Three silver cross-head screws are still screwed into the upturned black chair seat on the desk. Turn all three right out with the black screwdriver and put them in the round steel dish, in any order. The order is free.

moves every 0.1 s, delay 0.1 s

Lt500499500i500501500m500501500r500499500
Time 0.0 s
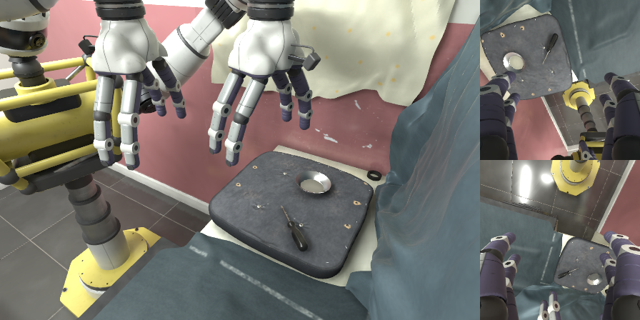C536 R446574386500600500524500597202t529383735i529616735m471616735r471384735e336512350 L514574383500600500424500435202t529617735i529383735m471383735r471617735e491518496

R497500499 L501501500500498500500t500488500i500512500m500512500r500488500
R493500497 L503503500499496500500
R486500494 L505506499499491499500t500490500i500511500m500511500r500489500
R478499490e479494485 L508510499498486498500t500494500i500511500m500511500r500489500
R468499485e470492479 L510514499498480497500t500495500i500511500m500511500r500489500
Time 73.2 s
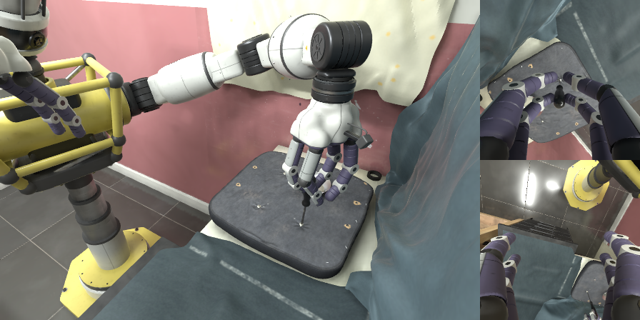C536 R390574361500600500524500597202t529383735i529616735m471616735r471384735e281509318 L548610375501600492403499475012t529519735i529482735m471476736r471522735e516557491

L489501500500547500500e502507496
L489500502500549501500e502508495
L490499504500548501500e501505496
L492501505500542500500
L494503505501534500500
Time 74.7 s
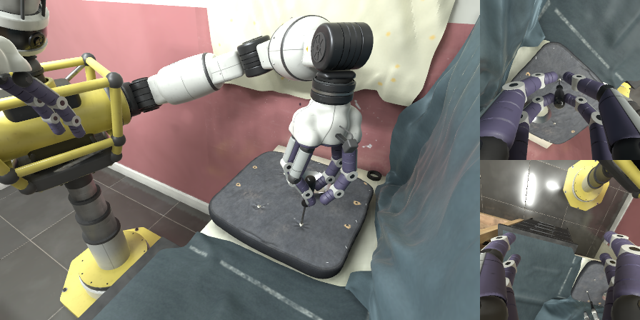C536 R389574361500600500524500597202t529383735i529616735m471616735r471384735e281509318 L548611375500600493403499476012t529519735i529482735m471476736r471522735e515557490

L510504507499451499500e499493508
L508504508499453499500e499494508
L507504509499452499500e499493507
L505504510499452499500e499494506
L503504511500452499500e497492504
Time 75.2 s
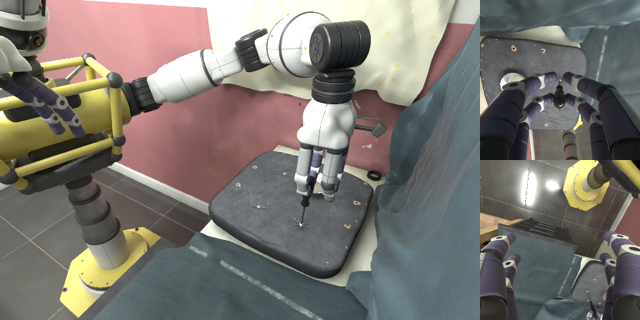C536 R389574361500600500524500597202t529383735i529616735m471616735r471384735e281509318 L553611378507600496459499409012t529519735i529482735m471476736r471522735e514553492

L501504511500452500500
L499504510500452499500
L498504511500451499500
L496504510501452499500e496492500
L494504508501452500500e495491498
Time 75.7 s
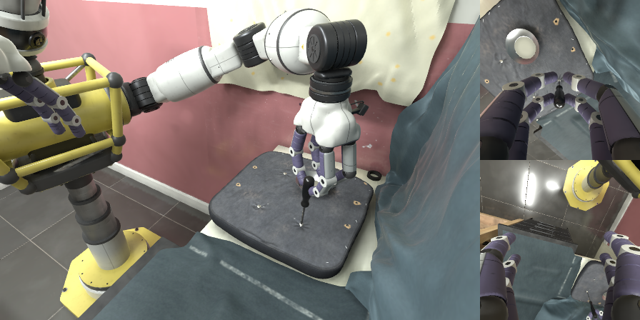C536 R389574361500600500524500597202t529383735i529616735m471616735r471384735e281509318 L552611385508600502554498416012t529519735i529482735m471476735r471522735e512548494

L492504506501452500500e495492497
L492504506501452500500e496493496
L491504504501452500500e496493497
L491504502501452500500e495493496
L490504500501451500500
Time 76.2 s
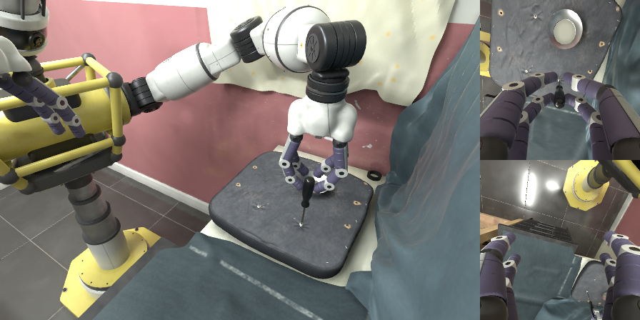C536 R389574361500600500524500597202t529383735i529616735m471616735r471384735e281509318 L548611388503600507598499480012t529519735i529482735m471476735r471522735e510545493

L490504498501452500500
L491504496501452500500
L492504495501451501500
L493504493501450501500e494491493
L495504491501450501500
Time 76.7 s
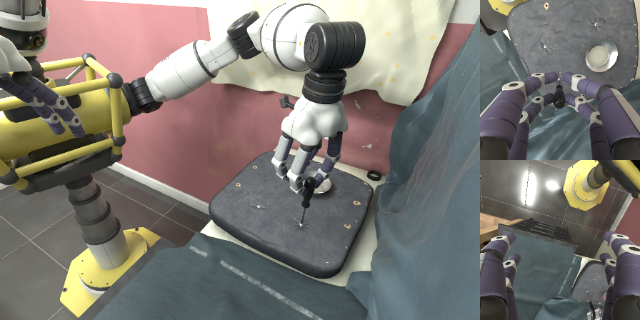C536 R389574361500600500524500597202t529383735i529616735m471616735r471384735e281509318 L541611386496600506570499572012t529519735i529482735m471476735r471522735e507540492

L496504490501452501500
L498504492501460501500
L499504494500470501500
L500504498500484501500
hold
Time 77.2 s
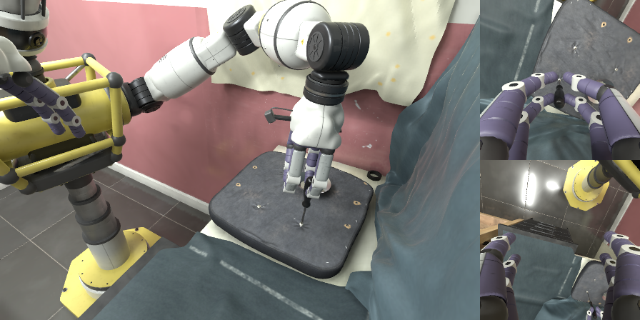C536 R389574361500600500524500597202t529383735i529616735m471616735r471384735e281509318 L540611382493600502509498600012t529519735i529482735m471476735r471522735e505537490

hold
hold
L501501503501511501500
L501499505501525500500
L503499508500537500500
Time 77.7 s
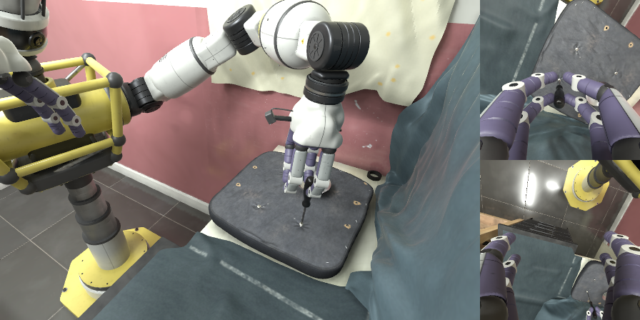C536 R389574361500600500524500597202t529383735i529616735m471616735r471384735e281509318 L540611382493600502512499599012t529519735i529482735m471476736r471522735e505537490

L504499510500545500500e504505501
L507500510501549500500e503505500
L508500507501548500500e504507500
L509500506501547500500e504507500
L510500505501547500500e503506501
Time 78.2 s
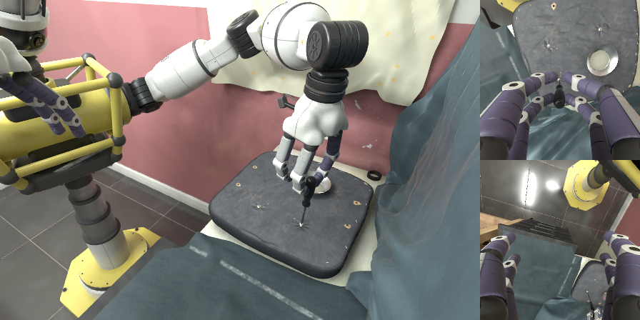C536 R389574361500600500524500597202t529383735i529616735m471616735r471384735e281509318 L543610387496600507581499558012t529519735i529482735m471476736r471522735e508541492

L510500503500547499500
L510500500500547499500
L511500499501547499500
L510500497501546499500
L509500495500547499500e503504502
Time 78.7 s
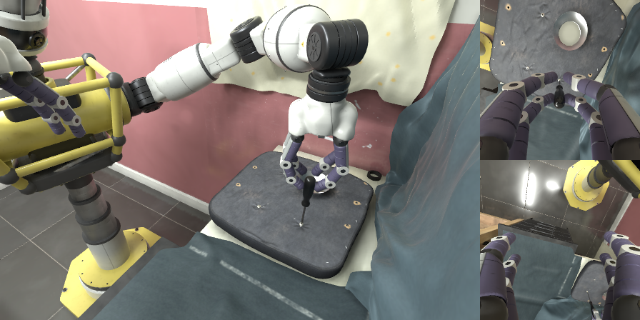C536 R390574361500600500524500597202t529383735i529616735m471616735r471384735e281509318 L548610388503600508596499472012t529519735i529482735m471476736r471522735e510545493

L509501494499547499500e503504503
L507500492499546499500e504506503
L506500491500546499500e504508502
L504499490500546499500e503506501
L502500490500547499500e503507501
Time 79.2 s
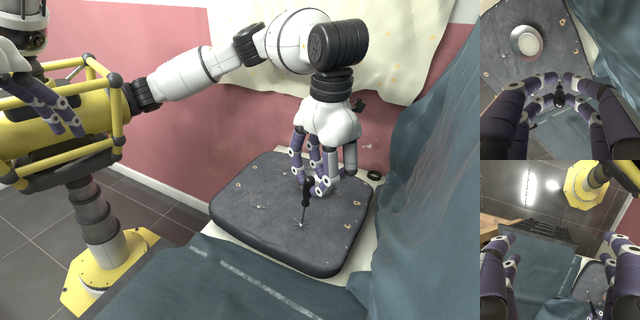C536 R390574361500600500524500597202t529383735i529616735m471616735r471384735e281509318 L553610383508600502529499404012t529519735i529482735m471476736r471522735e513550493

L500501490499546500500e504508501
L498501490499546500500e504508501
L497500490499547500500e504508500
L495500490500547499500e503508499
L494500491500547499500e502506498
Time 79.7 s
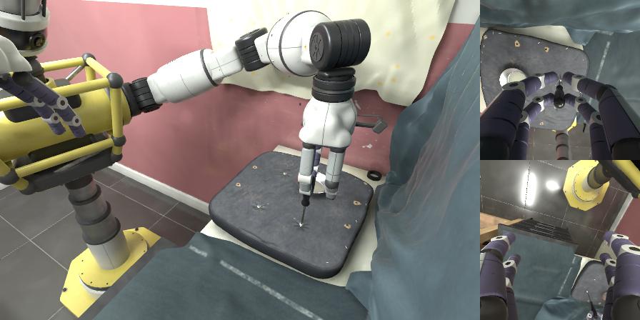C536 R389574361500600500524500597202t529383735i529616735m471616735r471384735e281509318 L553610378506600495451499413012t529519735i529482735m471476736r471522735e514553492

L492500493500546500500
L491500495500546500500
L490500496500547500500
L489500498500548500500
L489501500500548501500e501505497
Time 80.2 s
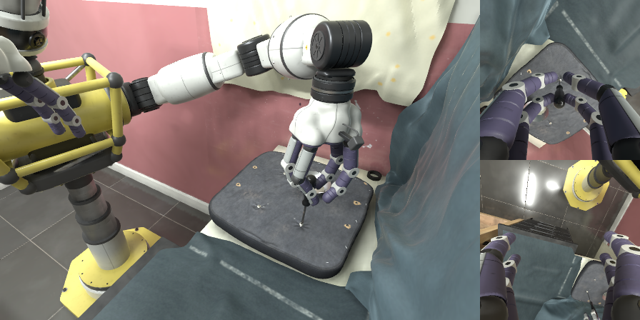C536 R390574361500600500524500597202t529383735i529616735m471616735r471384735e281509318 L548610374501600492401499484012t529519735i529482735m471476736r471522735e516558491

L490500503500549501500
L490500504500549500500
L491501505500543500500
L493503505501534500500
L498503502501514500500
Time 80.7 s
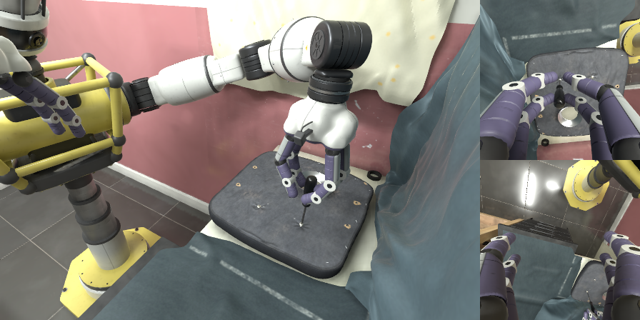C536 R389574361500600500524500597202t529383735i529616735m471616735r471384735e281509318 L542611376494600494426499568012t529519735i529482735m471476736r471522735e517561490

L501504498501490500500
L506504495501469501500e498496501
L509504494500456501500e498494503
L510504495500451500500e499496505
L511504498499450500500e500495507
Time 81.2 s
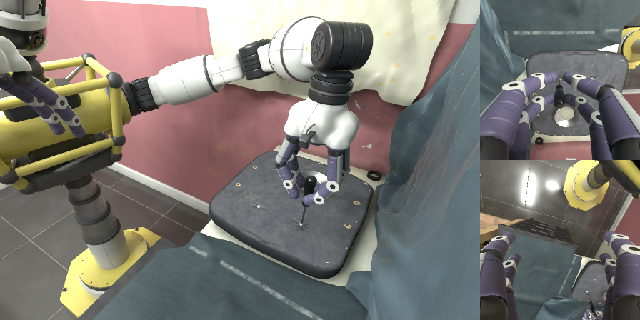C536 R389574361500600500524500597202t529383735i529616735m471616735r471384735e281509318 L543611375495600494412499548012t529519735i529482735m471476736r471522735e516560489

L512504499499450500500
L512504502499451500500
L512504503499451500500
L510504505499453500500e499493509
L510504507499451499500
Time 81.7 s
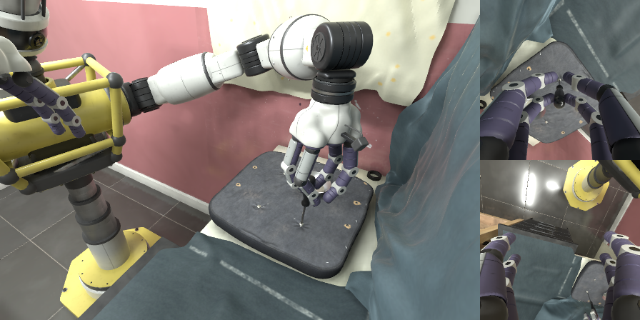C536 R389574361500600500524500597202t529383735i529616735m471616735r471384735e281509318 L550611375502600493413499451012t529519735i529482735m471476735r471522735e515556491

L508504508499452499500
L507504509499452499500
L506504510500452499500
L503504511500451499500e497491504
L501504511500452499500e496490504
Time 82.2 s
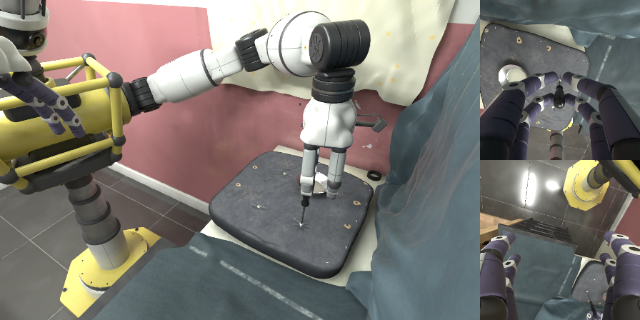C536 R389574361500600500524500597202t529383735i529616735m471616735r471384735e281509318 L553611380507600498485499401012t529519735i529482735m471476735r471522735e514552493

L499504511500453499500e497492503
L498504510500451499500e497493501
L496504509501453500500e496493500
L494504509501452500500e496493499
L493504507501451499500e496493498
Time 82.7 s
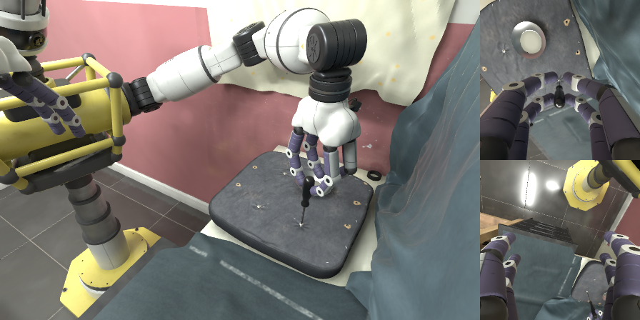C536 R389574361500600500524500597202t529383735i529616735m471616735r471384735e281509318 L551611386506600504567499426012t529519735i529482735m471476735r471522735e512547494

L492504506501452499500e496493498
L491504504501452500500e496494497
L491504502501452500500e495493496
L490504500501452500500e495493495
L490504498501451500500e495493495
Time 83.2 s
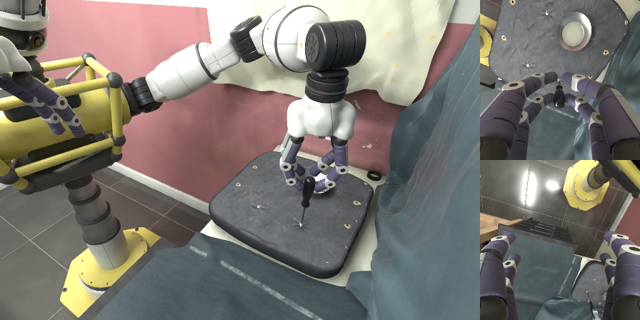C536 R389574361500600500524500597202t529383735i529616735m471616735r471384735e281509318 L547611388502600507600498497012t529519735i529482735m471476735r471522735e510544493

L491504496501451500500e495493494
L492504495501451501500
L493504493501450501500
L495504492501450501500
L496504491501452501500
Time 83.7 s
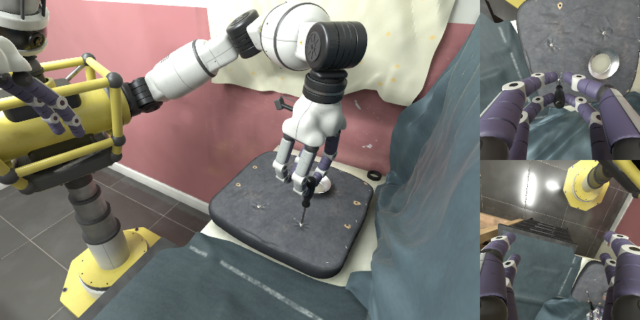C536 R389574361500600500524500597202t529383735i529616735m471616735r471384735e281509318 L541611385495600505556499583012t529519735i529482735m471476735r471522735e507540491

L497504492501460501500e495493496
L499504494500471501500e496494498
L500504497500485501500
L501504500500495501500
hold
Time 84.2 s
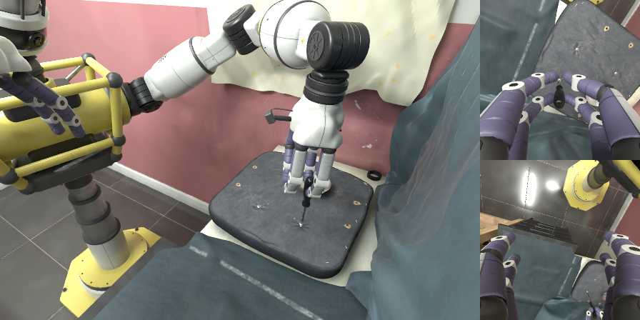C536 R389574361500600500524500597202t529383735i529616735m471616735r471384735e281509318 L539611382492600502506499600012t529519735i529482735m471476735r471522735e505537490

hold
hold
L501501503501511500500
L502499506501525500500
L503499508501536501500
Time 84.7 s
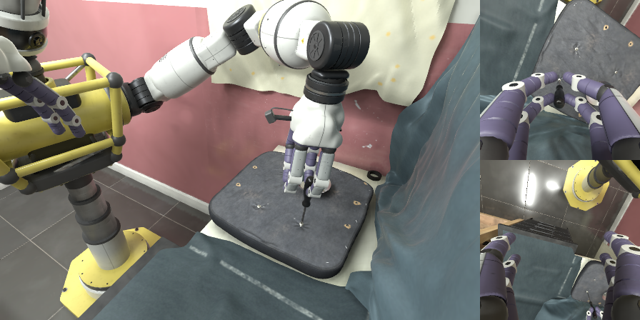C536 R389574361500600500524500597202t529383735i529616735m471616735r471384735e281509318 L540610382493600502513499599012t529519735i529482735m471476736r471522735e505537490

L505499510500545500500
L506500509500548500500
L507500508501547500500e503505500
L508500506501547500500e502504499
L510499504501547499500e503505500
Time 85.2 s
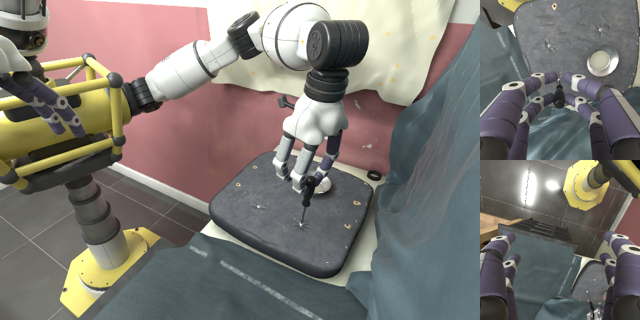C536 R390574361500600500524500597202t529383735i529616735m471616735r471384735e281509318 L543610387497600507586499550012t529519735i529482735m471476736r471522735e509542492

L510500503501546499500e504507501
L510501501500545499500e504505501
L510501499500546499500e504506502
L510500497500546499500e504506501
L509499495500546499500e503505502
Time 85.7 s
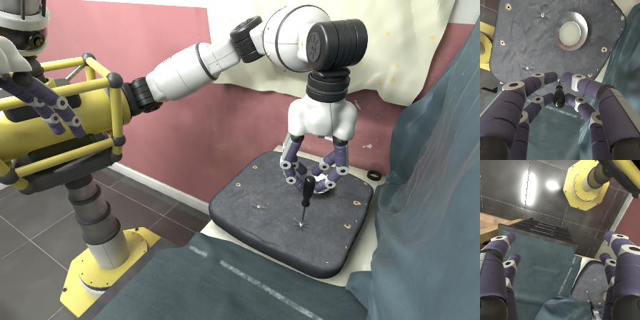C536 R390574361500600500524500597202t529383735i529616735m471616735r471384735e281509318 L548610388503600507596499472012t529519735i529482735m471476736r471522735e510545493

L509500494500546499500
L508500492500546499500
L506501491500546499500
L504500490500546499500
L502500490499547500500e503505501
